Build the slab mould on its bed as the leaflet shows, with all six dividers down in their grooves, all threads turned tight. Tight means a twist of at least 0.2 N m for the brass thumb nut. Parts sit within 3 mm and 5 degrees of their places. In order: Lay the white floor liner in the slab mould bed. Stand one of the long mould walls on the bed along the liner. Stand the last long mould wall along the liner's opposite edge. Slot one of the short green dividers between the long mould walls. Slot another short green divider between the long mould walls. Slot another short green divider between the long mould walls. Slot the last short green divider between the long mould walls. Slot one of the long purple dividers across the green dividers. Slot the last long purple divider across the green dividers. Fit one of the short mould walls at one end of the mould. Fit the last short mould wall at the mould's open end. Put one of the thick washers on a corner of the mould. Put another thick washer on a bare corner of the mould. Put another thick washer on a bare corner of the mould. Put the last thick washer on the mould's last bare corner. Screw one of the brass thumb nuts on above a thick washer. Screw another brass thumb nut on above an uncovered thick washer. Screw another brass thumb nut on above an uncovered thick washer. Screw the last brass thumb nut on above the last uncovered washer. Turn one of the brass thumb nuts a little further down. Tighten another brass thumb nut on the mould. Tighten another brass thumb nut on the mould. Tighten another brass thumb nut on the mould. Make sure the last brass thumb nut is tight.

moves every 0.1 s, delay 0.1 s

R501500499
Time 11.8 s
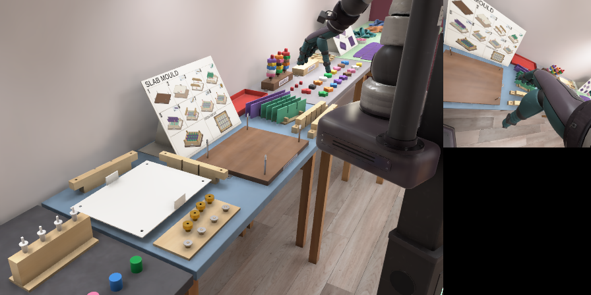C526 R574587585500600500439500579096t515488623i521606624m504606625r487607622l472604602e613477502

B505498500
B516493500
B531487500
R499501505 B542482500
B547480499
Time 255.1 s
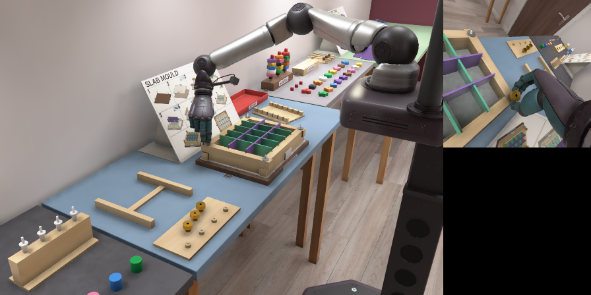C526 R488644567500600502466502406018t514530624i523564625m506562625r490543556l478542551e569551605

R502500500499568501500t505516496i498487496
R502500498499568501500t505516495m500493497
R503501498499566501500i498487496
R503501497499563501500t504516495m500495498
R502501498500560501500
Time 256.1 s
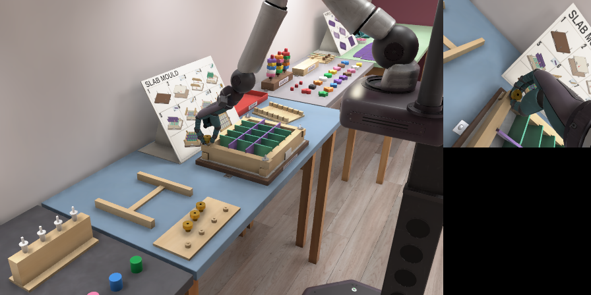C526 R489645567501600500411501546014t515532623i524562625m506560625r490543556l478542551e547511551

R501496501502534501500t504511497i498490497
R501496501502529501500t503511497i499491497m500498499e486521398
R501498500501523501500t502509497i499492497m500499499e491535393
R500497501501519501500t501509498e498553386
R500496501501517501500t501508498e504566394
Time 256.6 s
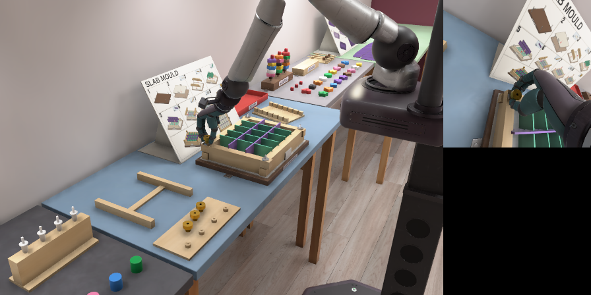C526 R489645567501600500438501578014t516531624i524561625m506560625r490543556l478542551e542521509

R500495501501517501500t502510498e510568411
R500495501501516501500i499492497e512563435
R500495502501516501500
R500495502501516500500i499492498
R500495502501522500500t504509497i498493498
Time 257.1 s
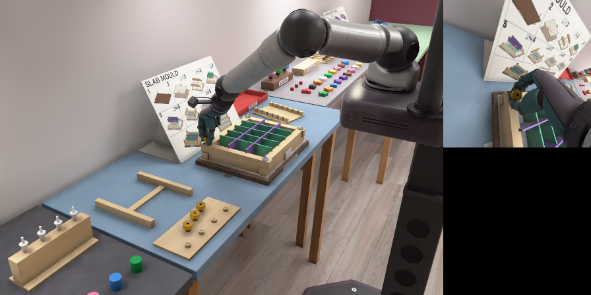C526 R489645567500600500459500591015t514531624i524562625m506561625r490543556l478542551e546547481

R500495502501533500500t504508498m500499500
R500495502501544501500t504507498i499494498m500499500
R500495502501554501500t504506498i499495498e494549509
R501496503501561500500e483535527
R501496503501565500500t504506499e473523544
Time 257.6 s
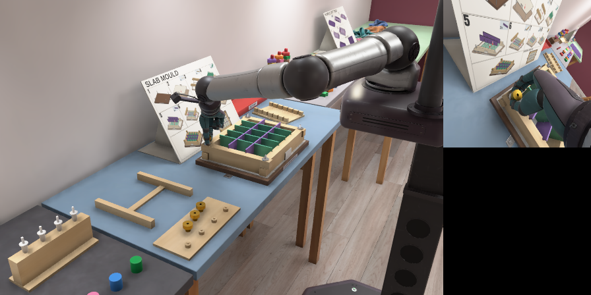C526 R488645567499600500534501594017t516531624i523563625m506563626r490543556l478542551e546569480

R502496504501567499500t503507498i499492498m500497498e468509557
R503496503500568500500t501509498i499491497m500494497e467501566
R504496503500568500500e469496572
R504496502499568500500e474493574
R503496502499567500500i499493498e481491572
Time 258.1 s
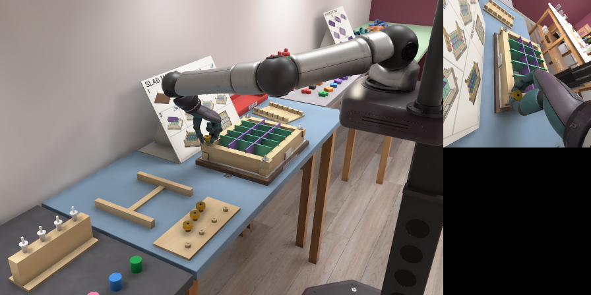C526 R488645567499600502596500529015t517532624i524561625m507562625r490543556l478542551e533571506

R503495501499554500500m499496498e488493555
R503495501499537500500t500508498e493495537
R503495500499524500500t500508498i499495499m500497499e496494524
R502495500499519500500t500507498e498494519
R502496500499517501500i499496499e497496516
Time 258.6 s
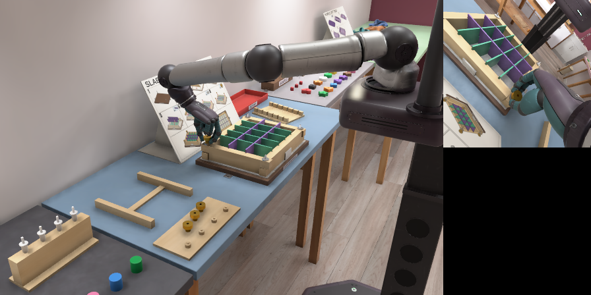C526 R489644567500600501595500468016t517530624i524561625m507562626r490543556l478542551e529568522

R502496500499517501500t499506499i499497499m500498499
R503496501499517501500t499504499m500499499r500499501e499503510
R503497501500517500500i499498499l501499501e502521505
R502497500500512500500t500503499i499499499r500499502l501499502e504526500
Rm499497498r500499503
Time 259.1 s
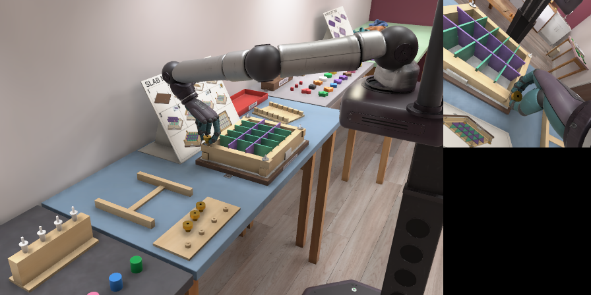C526 R489644568500600501585500448019t515529625i523561625m507564626r490542557l479541552e530573525

Rt502505498m499496498l500499502
Rt502508498i500496499m499494498r500500501l500500501
Rt501512497i499495499m500493498r500501499l500500499
Rt501513497i499494498m500493497
R501497500t500505499i499498499m500498499r500500499l500500499
R501496500t500499500i500501500m500501500r500499501l500500501
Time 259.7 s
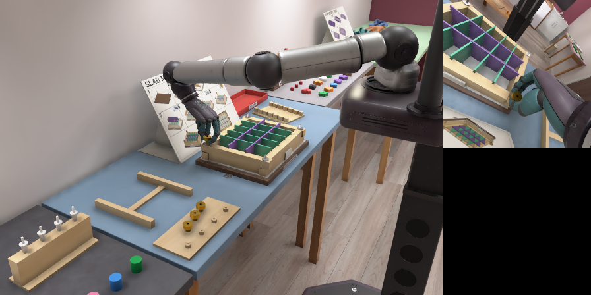C526 R489644567500600501585501447018t516529624i523561625m507563626r490542558l478541553e530575524

R501495500t500496500i500503500m500503500
R501494500t500494500i500505500m500505500
R502496500500491500500t499494500i500507500m500507499r500500502l500500502e499495498
R502498501500479500500t499497500i500506500m500505499r500500503l500500503e499492493
R501499500500461500500m500502499r500500504e499487483
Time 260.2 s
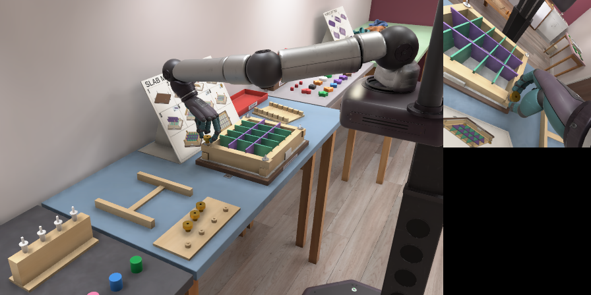C526 R489642567500600501590500456033t516523624i523569625m507571625r490541561l478541555e530573523

R501499500500447500500i500501500
R501499500500438500500r500500502l500500502
R502500500501435499500r500500502
R502499500501434499500
R502498500501434499500e527509432
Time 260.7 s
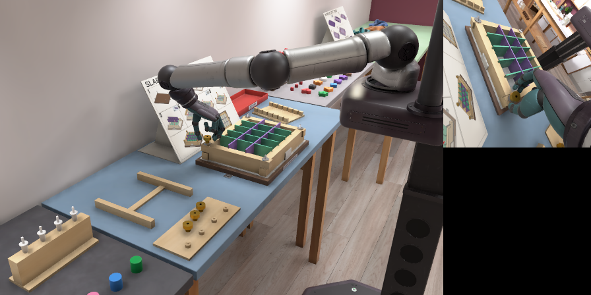C526 R489643567499600500595501532033t515523624i523570625m507571625r490541564l478541558e535571502

R502498501501433499500r500499501l501499501
R501498501502433499500
R501498501502434500500r500499501e532492448
R502498501501436500500e527483459
R503498501502443500500l500499501
